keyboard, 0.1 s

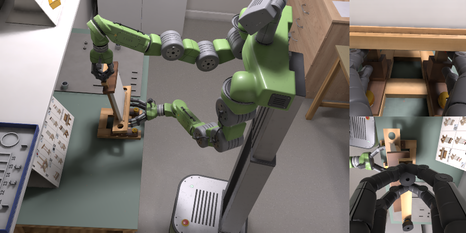R -194 1163 1210, 2 100 0, -100 2 -3, 0, tips 19 -8 145, 18 4 145, -18 7 146, -18 -5 146. L -88 1480 1281, -98 21 -1, -1 0 100, 124, tips 18 70 147, 18 -70 147, -18 -70 147, -18 70 147. Base. Camera 1579, 7 76 65, 100 -10 0

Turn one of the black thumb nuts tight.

R> e11 L> x1
